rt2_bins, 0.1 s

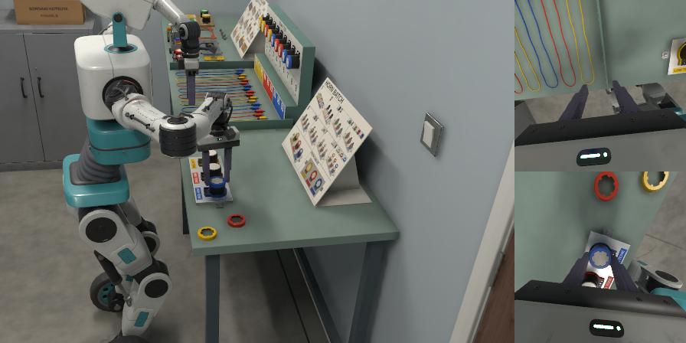R 303 -286 60, 1 0 -100, -100 -5 -1, 53. L 330 195 131, 0 0 -100, -13 -99 0, 60. Base. Camera -80 -1683 937, 30 81 -50, 95 -32 5

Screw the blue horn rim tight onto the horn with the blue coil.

0 129 128 128 128 130 131 119 128 128 128 128 128 128 135 128 128 128
